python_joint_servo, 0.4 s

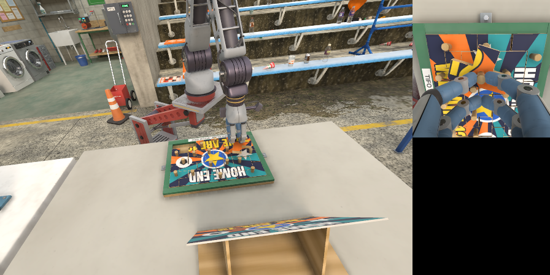R joints 38 25 126 2 29 11, 626 -265 898, 1 1 -100, 64 -77 0, 8, tips 18 -12 146, 18 12 146, -18 6 143, -18 -6 143. Torso joints 414. Base. Camera 872 -768 1335, -48 63 -61, 83 55 -8
arm.servo_j([0.662, 0.444, 2.195, 0.027, 0.498, 0.186])
arm.gripper.move(0.008)
arm.move_thumb(0.018, -0.012, 0.146)
arm.move_index(0.018, 0.012, 0.146)
arm.move_middle(-0.018, 0.006, 0.143)
arm.move_ring(-0.018, -0.006, 0.143)
torso.move(0.414)
base.move(0.000, 0.000, 0.000)

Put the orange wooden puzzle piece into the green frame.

arm.servo_j([0.867, 0.365, 2.352, 0.014, 0.428, 0.517])
arm.gripper.move(0.000)
arm.move_thumb(0.018, -0.001, 0.141)
arm.move_index(0.018, -0.003, 0.140)
arm.move_middle(-0.018, -0.002, 0.140)
arm.move_ring(-0.018, 0.002, 0.140)
